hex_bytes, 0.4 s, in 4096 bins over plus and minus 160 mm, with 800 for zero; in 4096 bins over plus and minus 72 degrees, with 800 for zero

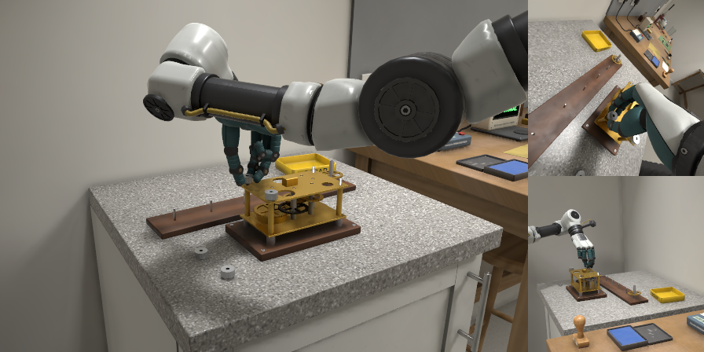R -26 250 736, 0 100 0, 73 0 68, 14, tips 14 31 125, 24 61 126, 7 60 126, -10 40 66, -21 39 59. Base. Camera 1227, 0 32 95, 100 0 0

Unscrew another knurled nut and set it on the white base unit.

7F58067FE8087FB428FFF80B8607E17FA7CD7F07FA80C7F38008077DE7FC7FF7E5800800800
